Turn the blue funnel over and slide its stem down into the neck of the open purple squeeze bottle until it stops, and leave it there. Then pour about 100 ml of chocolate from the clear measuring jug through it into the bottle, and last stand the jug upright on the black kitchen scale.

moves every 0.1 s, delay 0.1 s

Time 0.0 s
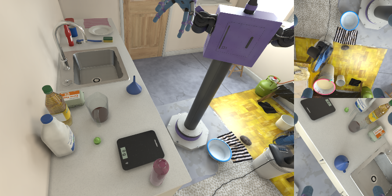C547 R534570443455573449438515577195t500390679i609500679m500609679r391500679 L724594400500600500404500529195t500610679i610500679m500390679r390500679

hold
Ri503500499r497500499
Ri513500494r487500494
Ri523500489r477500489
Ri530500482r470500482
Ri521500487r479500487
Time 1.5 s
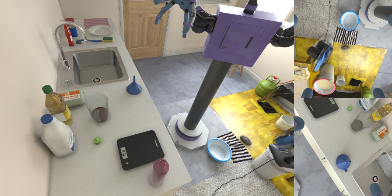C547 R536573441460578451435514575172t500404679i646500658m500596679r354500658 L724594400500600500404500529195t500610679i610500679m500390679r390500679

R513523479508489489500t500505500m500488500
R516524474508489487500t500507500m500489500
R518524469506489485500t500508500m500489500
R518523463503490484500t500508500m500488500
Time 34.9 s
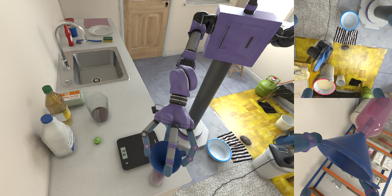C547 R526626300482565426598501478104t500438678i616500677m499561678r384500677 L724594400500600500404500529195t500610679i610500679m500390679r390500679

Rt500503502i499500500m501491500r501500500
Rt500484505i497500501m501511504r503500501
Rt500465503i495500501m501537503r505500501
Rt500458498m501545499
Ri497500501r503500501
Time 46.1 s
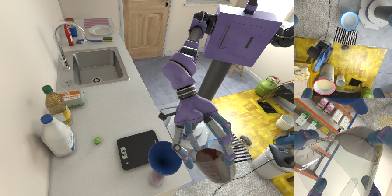C547 R554607296540558429591484538118t500430678i567503679m500568679r432506678 L724595400500600500404500529195t500610679i610500679m500390679r390500679

R489496498497506489500
R489497498496506489500t500510500i460511488r540502490
R489497498496506489500
R490496498497505489500
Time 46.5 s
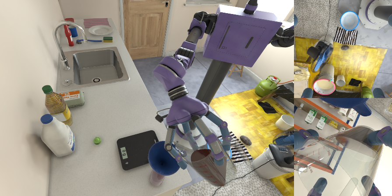C547 R549606294541548423591472531118t500430678i568503679m501568679r432506678 L724594400500600500404500529195t500610679i610500679m500390679r390500679

R492496498498504491500m504457486
R494498498498503494500
R497499499
R499499500499501498500
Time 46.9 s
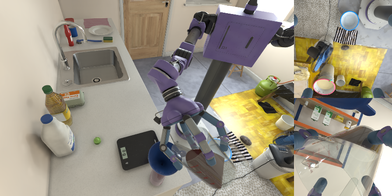C547 R547605293542542420589464528118t500430678i568503679m501568679r433506678 L724595400500600500404500529195t500610679i610500679m500390679r390500679

hold
hold
R499498500500500498500
R499498500499500497500
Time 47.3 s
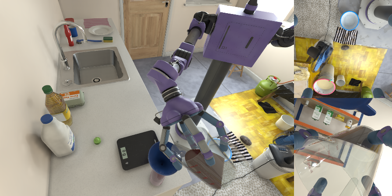C547 R547605293542541419589462527118t500430678i568503679m501568679r433507678 L724595400500600500404500529195t500610679i610500679m500390679r390500679

R498498500499500496500
R498499500499500495500r539503490
R498498500499500495500
R498499501499500496500
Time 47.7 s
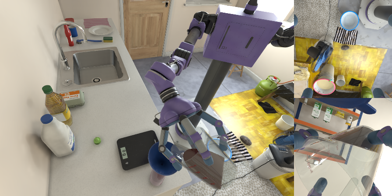C547 R546604293545538419586458528118t500430678i568503679m501568679r433507678 L724595400500600500404500529195t500610679i610500679m500390679r390500679

R498498501498501496500
R498499500498501496500
R498499500499500496500
R498498500499500496500
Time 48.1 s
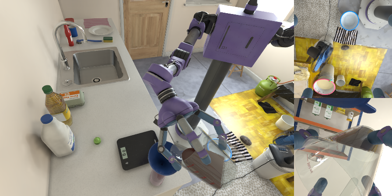C547 R545604293546534418584453528118t500430678i568503679m501568679r433507678 L724595400500600500404500529195t500610679i610500679m500390679r390500679

R498498500498501496500
R499498500498501496500
R499498500499501497500
R499498500499501498500
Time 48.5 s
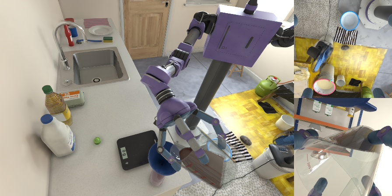C547 R544603293547530417582450528118t500430678i568503679m501568679r433507678 L724595400500600500404500529195t500610679i610500679m500390679r390500679

R500498500499501498500t501510500m503456486r538503491
R500499500499501498500
R500498500
R499498501499500498500
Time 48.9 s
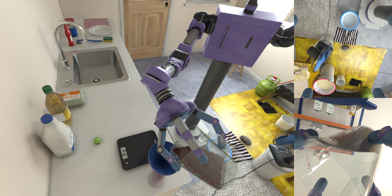C547 R544603293546528416581449527119t500430678i568503679m501568679r433507678 L724595400500600500404500529195t500610679i610500679m500390679r390500679

hold
R499499500499501498500
hold
R500499500499501499500
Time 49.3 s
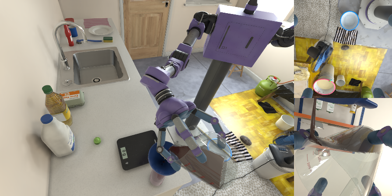C547 R544603293546527415580447527118t500430678i568503679m501568679r433507678 L724595400500600500404500529195t500610679i610500679m500390679r390500679

R500499500499500499500
R500499500499500498500
R499498500499501498500t501510499i460511488r537503491
R499499501
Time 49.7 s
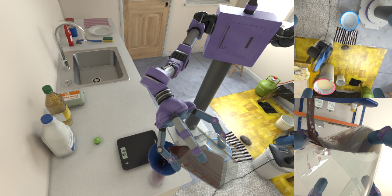C547 R544602293546525415580446527118t500430678i568502679m501568679r433507678 L724595400500600500404500529195t500610679i610500679m500390679r390500679

R499498501499501499500
R499497500499500498500t501509500m503456485
R499498500499500498500
R499499500499501498500
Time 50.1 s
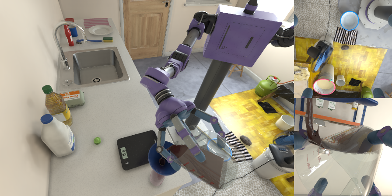C547 R543602293546523414579445527118t500430678i568502679m501568679r433507678 L724595400500600500404500529195t500610679i610500679m500390679r390500679

hold
R500498501499501499500
Rt501510500i459511488m503457486r536503492
R499499500499500498500
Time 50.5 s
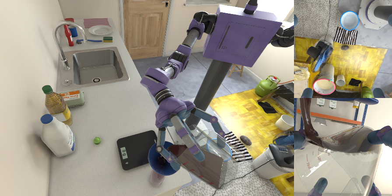C547 R543601293545522413579444526118t500429678i567502679m501567679r433507678 L724595400500600500404500529195t500610679i610500679m500390679r390500679

R499499500499500498500t501510500m503456486
R499499500499501498500t501510499m503456485
Rt501510500r535503492
R500498500499500499500t501510500
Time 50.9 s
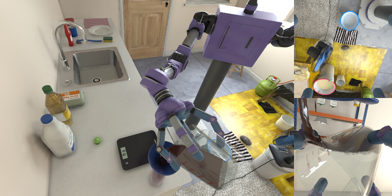C547 R543601293545520413577443526118t500430678i567502679m501567679r433507678 L724595400500600500404500529195t500610679i610500679m500390679r390500679

R500498500499500499500t501509500
Rt501510500m503457486
Rt501510500
Rt501510499m503456485
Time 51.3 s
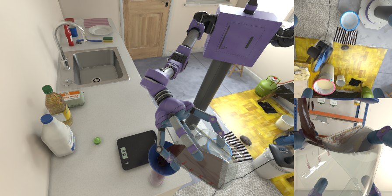C547 R543601293545519413577442527118t500429679i567502679m501567679r433507678 L724595400500600500404500529195t500610679i610500679m500390679r390500679

Rt501510499
Rt501510499
Rt501509500
Rt501509500i458511487
